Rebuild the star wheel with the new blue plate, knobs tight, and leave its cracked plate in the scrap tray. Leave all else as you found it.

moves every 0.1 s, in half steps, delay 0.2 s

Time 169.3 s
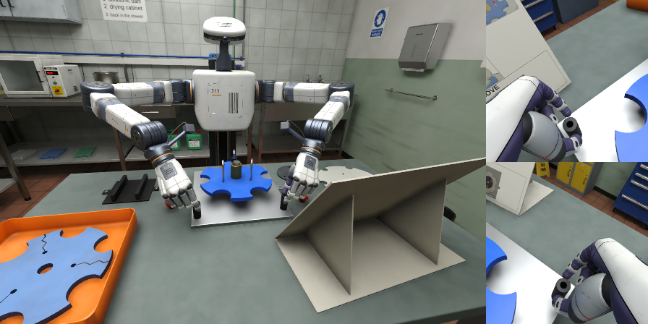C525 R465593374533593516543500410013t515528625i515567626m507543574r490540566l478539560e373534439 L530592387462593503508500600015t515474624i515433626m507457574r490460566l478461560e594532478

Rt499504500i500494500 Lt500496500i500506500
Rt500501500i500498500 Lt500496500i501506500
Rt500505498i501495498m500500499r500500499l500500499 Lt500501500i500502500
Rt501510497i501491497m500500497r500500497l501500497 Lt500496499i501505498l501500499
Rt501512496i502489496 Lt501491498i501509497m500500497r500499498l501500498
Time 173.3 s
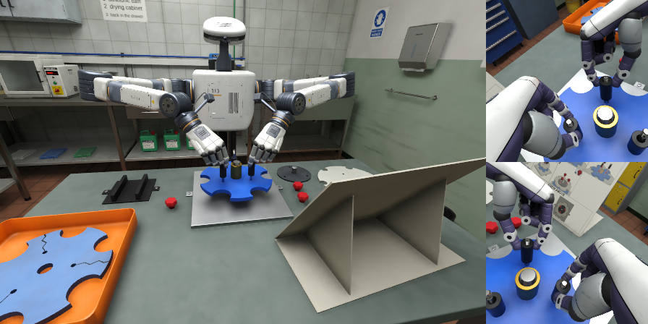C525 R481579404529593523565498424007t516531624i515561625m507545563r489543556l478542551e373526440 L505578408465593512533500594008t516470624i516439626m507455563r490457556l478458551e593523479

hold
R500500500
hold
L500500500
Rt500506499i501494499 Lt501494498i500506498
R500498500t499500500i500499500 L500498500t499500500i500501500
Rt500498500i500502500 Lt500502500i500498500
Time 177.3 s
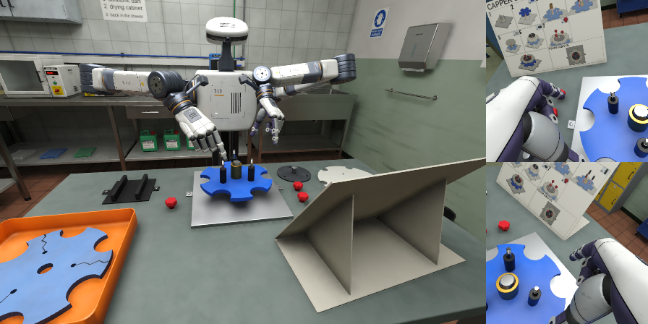C525 R478563398524595520565500424070t515489624i515604624m506544575r490540566l479539560e379520445 L518563432477595479435501576070t515511623i516396624m506456574r490460566l479461560e597509480

B500555500
B500561499
B500565499
B499569500
L502500500 B499571500
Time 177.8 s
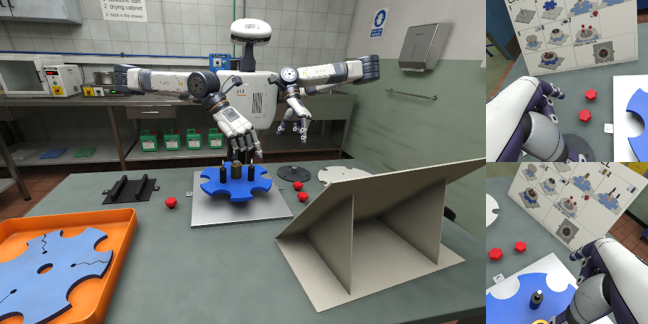C525 R506563404524595520565500424070t515489624i515604624m506544575r490540566l479539560e409520450 L547563438477595479436501576070t515511623i516396624m506456574r490460566l479461560e626509485

B500572500
B500571500
L500500498502500500500 B500568500
B500565500
B499561500
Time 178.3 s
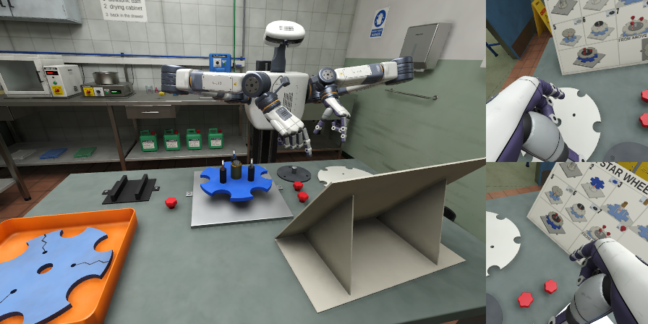C525 R544563411524595520565500424070t515489624i515604624m506544575r490540566l479539560e446520457 L584563444477595480436501576070t515511623i516396624m506456574r490460566l479461560e663509492

B499557499
B500551499
B500543500
B500535500
B500527500
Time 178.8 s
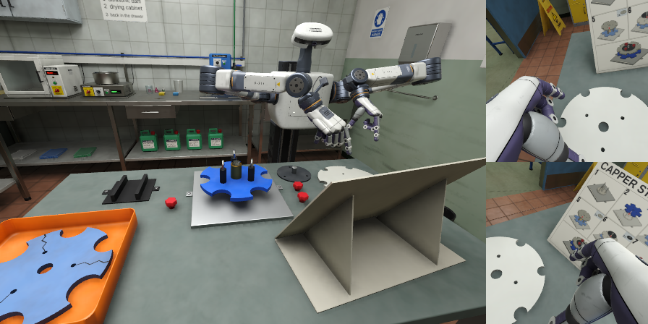C525 R574563416523595520564500424070t515489624i515604624m506544575r490540566l479539560e474520463 L614563450476595480436500577070t515511623i516396624m506456574r490460566l479461560e692509497

B500517500
B500508500
hold
hold
hold
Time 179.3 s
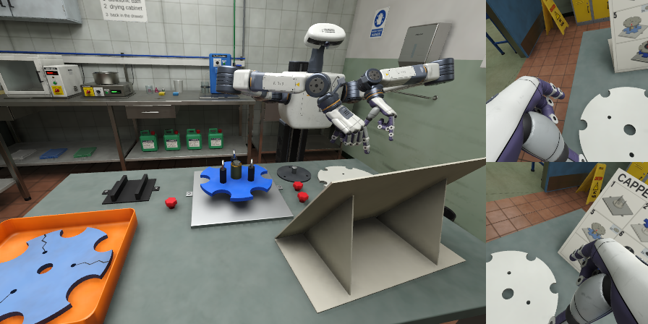C525 R584563418523595520564500424070t515489624i515604624m506544575r490540566l479539560e482520464 L624563452476595480436500577070t515511623i516396624m506456574r490460566l479461560e700509498

hold
hold
hold
hold
hold
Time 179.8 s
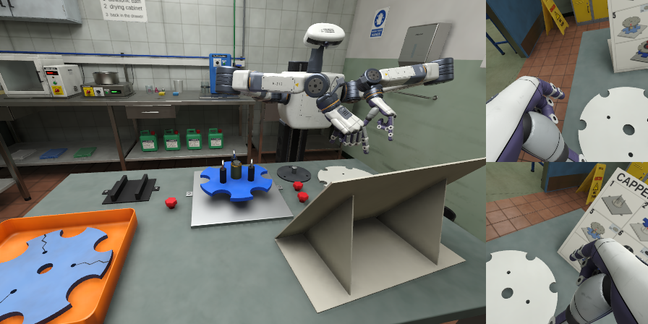C525 R584563418524595520564500424070t515489624i515604624m506544575r490540566l479539560e482520464 L624563452476595480436500577070t515511623i516396624m506456574r490460566l479461560e699509498

hold
hold
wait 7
R500534500 L500534500
R500568498 L498568500
R499596496 L498594498
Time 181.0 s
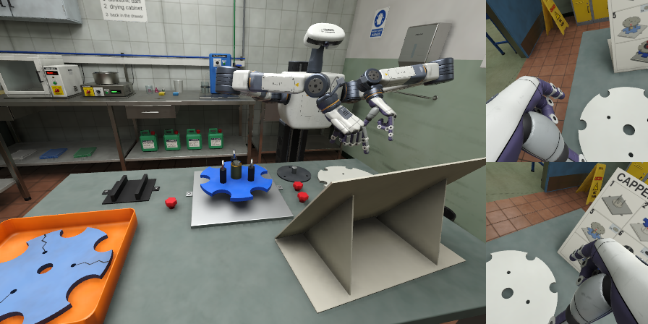C525 R584563418524595520564500424070t515489624i515604624m506544575r490540566l479539560e482521464 L624563452476595480436500577070t515511623i516396624m506456574r490460566l479461560e700510498

R499602496e501536492 L499600496e491552472
R498598498e504532491 L498596500e494546477
R498584500 L500584502e493544481
R498566498 L500568500500498500500e493540483
R500554498 L500554500e496534487
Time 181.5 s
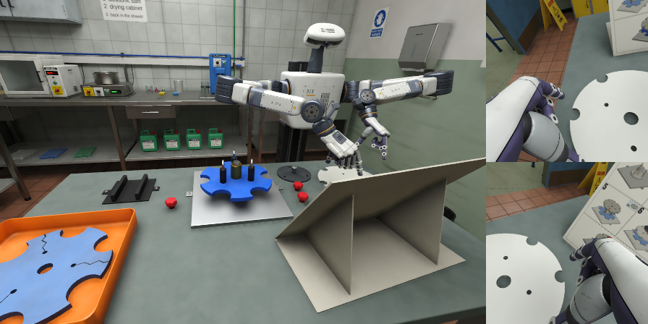C525 R583586417524595520565500424070t515489624i515604624m506544575r490540566l479539560e482530462 L623586451476595480436500577070t515511623i516396624m506456574r490460566l479461560e698522491

R500530498 L500530500e499518494
L500512500e502506498
R500498502
hold
hold
